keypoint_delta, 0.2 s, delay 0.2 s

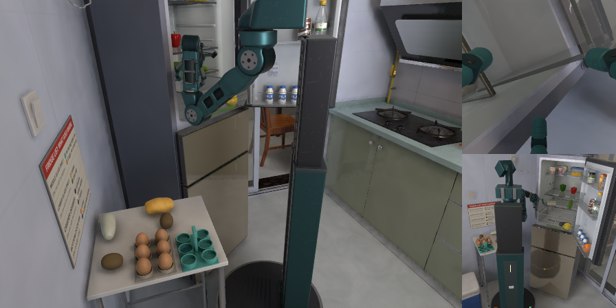R -183 242 1351, -20 82 54, -22 50 -84, 97, tips 0 -57 152, 49 28 152, -49 28 152. Base. Camera 1529, -1 42 91, 100 2 0

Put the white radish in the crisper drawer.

R444536435478515488519509469t500500500i500500500m500500500 B500500500
